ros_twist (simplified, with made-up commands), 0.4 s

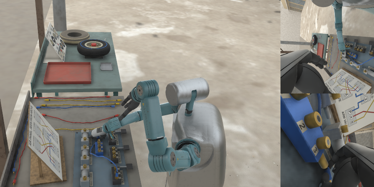R 612 -213 844, 8 -50 -86, 99 16 0, 3, tips 17 33 106, 18 60 107, 6 44 74. L 387 277 1392, 58 5 -81, 0 100 6, 96, tips 15 12 123, 21 -106 124, 4 -106 125. Base. Camera 224 1452 2153, 7 -87 -49, -99 -12 7

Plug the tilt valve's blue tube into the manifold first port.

right_twist: {linear: {x: 0.000, y: 0.000, z: 0.000}, angular: {x: 0.00, y: 0.00, z: 0.00}}
right_gripper: {position: 0.000}
right_thumb: {thumb_x: 0.003, thumb_y: 0.028, thumb_z: -0.016}
right_index: {index_x: 0.005, index_y: -0.028, index_z: -0.015}
right_middle: {middle_x: 0.000, middle_y: 0.000, middle_z: -0.009}
left_twist: {linear: {x: 0.000, y: 0.000, z: 0.000}, angular: {x: 0.00, y: 0.00, z: 0.00}}
left_gripper: {position: 0.096}
left_thumb: {thumb_x: 0.000, thumb_y: 0.000, thumb_z: 0.000}
left_index: {index_x: 0.000, index_y: 0.000, index_z: 0.000}
left_middle: {middle_x: 0.000, middle_y: 0.000, middle_z: 0.000}
cmd_vel: {linear: {x: 0.000, y: 0.000}, angular: {z: 0.000}}
